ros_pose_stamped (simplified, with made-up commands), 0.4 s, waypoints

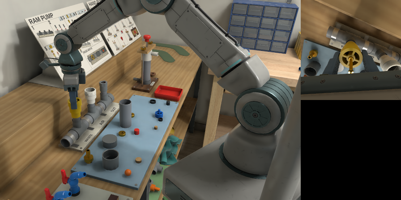R 631 231 942, 1 0 -100, 87 -50 0, 47. Base. Camera -204 589 1433, 67 -57 -48, -64 -77 4
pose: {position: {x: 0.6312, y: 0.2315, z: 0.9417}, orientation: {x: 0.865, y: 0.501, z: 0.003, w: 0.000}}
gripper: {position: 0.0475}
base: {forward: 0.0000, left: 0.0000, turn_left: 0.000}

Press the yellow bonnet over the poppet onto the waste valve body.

pose: {position: {x: 0.6309, y: 0.2309, z: 0.9195}, orientation: {x: 0.865, y: 0.501, z: 0.001, w: -0.001}}
gripper: {position: 0.0374}
